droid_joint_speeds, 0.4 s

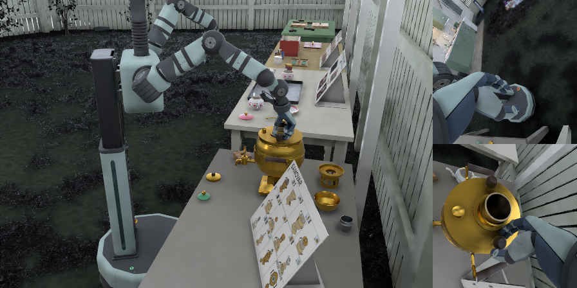R joints 130 8 -24 78 -28 -35 -14, 565 -341 975, -35 -8 -93, 91 21 -36, 33, tips 13 17 104, 20 62 105, 5 62 105, -8 34 56. L joints 153 9 -24 99 37 -77 122, 350 429 1076, 13 0 -99, 99 5 13, 35, tips 13 -15 104, 20 -63 105, 6 -63 106, -8 -33 55. Torso joints 731. Base. Camera 90 -1658 1611, 15 89 -44, 99 -17 0

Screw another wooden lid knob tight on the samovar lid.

[0.00, 0.00, 0.00, 0.01, 0.00, 0.01, -0.01, 0.76, 0.000, 0.023, 0.000, 0.000, -0.013, 0.000, 0.000, -0.015, 0.000, 0.000, 0.000, 0.000, 0.00, 0.00, 0.00, 0.00, 0.00, 0.00, 0.00, 0.56, 0.000, 0.000, 0.000, 0.000, 0.000, 0.000, 0.000, 0.000, 0.000, 0.000, 0.000, 0.000, 0.000, 0.000, 0.000, 0.000]
